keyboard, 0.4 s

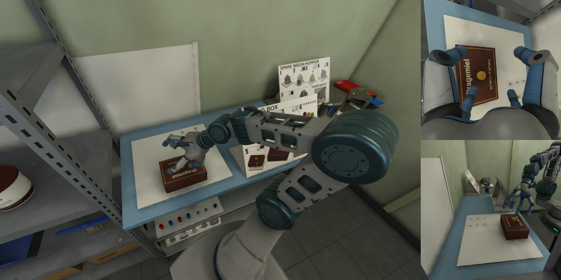R -115 520 425, -59 77 25, 36 -2 93, 128, tips 0 -75 158, 73 0 158, 0 72 159, -58 0 160. Base. Camera 672, 0 71 70, 100 0 0

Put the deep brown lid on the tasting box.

> r63 s1 z32 thumb 0 -7 0 index 6 0 0 middle 0 4 0 ring -6 0 -1
